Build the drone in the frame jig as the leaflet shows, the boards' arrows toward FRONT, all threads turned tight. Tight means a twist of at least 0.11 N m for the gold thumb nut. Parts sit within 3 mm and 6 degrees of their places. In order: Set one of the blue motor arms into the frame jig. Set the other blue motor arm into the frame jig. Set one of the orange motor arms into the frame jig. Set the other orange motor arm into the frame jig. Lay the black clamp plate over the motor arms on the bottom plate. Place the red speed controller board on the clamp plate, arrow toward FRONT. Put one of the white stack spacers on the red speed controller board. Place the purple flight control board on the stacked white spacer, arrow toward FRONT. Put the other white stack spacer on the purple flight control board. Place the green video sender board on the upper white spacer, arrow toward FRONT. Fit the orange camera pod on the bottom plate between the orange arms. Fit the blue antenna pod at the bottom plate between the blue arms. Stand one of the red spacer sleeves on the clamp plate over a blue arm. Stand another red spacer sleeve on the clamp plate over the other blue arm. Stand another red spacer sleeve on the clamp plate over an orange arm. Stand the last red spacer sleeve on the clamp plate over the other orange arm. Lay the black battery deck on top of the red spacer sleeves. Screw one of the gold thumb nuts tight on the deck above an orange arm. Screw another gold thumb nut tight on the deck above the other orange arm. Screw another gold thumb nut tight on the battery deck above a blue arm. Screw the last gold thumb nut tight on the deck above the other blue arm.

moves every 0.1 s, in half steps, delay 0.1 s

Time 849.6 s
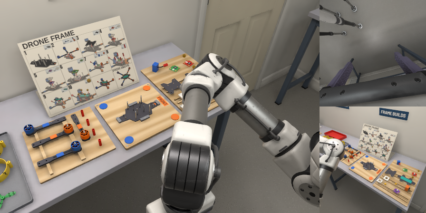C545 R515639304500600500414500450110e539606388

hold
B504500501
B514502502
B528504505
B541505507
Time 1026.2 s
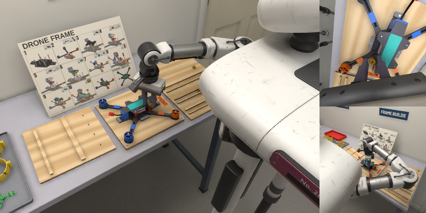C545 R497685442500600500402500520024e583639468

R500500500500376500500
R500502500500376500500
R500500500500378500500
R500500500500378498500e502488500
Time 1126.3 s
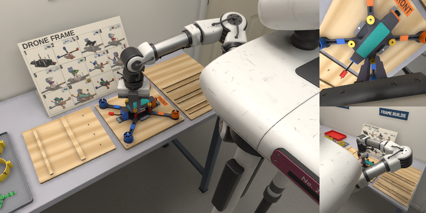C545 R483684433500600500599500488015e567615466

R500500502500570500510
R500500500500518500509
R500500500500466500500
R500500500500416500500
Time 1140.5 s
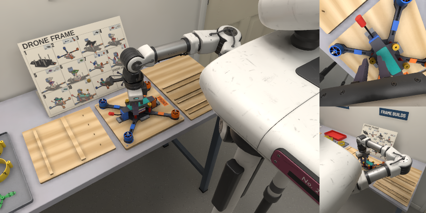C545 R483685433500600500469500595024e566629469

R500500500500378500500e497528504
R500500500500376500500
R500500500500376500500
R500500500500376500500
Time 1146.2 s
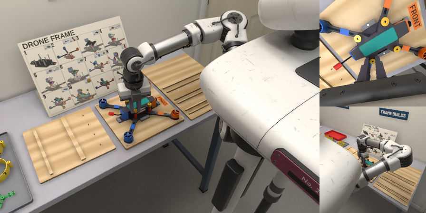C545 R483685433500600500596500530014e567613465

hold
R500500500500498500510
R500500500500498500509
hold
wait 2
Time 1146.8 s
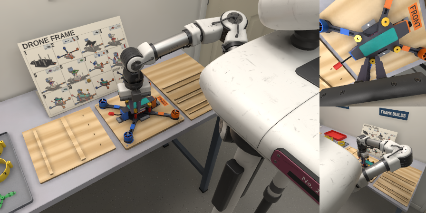C545 R483685433500600500595500530022e567613465

hold
R500496500
R500480500
R500456500e506504501
R500422498e508504502
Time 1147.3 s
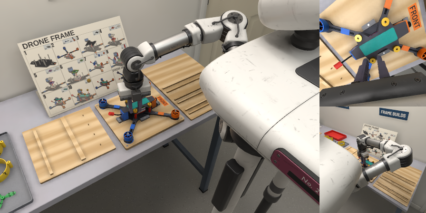C545 R483682433500600500595500531023e568613465

R505400493e509484494
R517392477e507482493
R526398460500500500527e505492497
R531418453e505488495
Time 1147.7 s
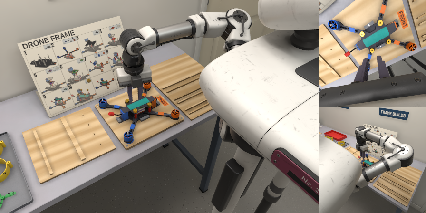C545 R486662430500600500595501531023e569611464

R531440455e506476489
R526460462500500498500e506476489
R517474475e503484493
R509486487e501492496
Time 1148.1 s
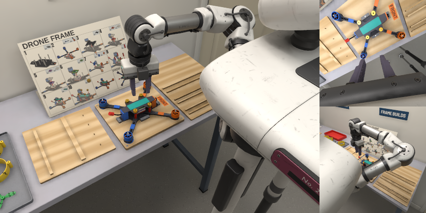C545 R491652422500600500595500531045e571607463

hold
hold
hold
hold
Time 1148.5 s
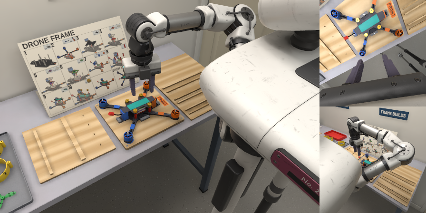C545 R492650420500600500595500531050e571606462

hold
hold
hold
hold
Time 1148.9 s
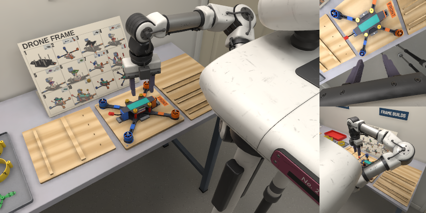C545 R492650420500600500595500531050e571606462

hold
hold
hold
hold
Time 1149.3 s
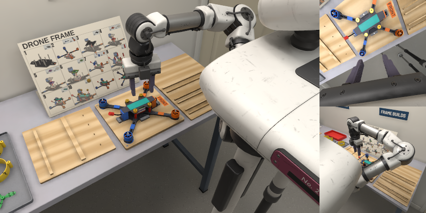C545 R492650420500600500595500531050e571606462

done
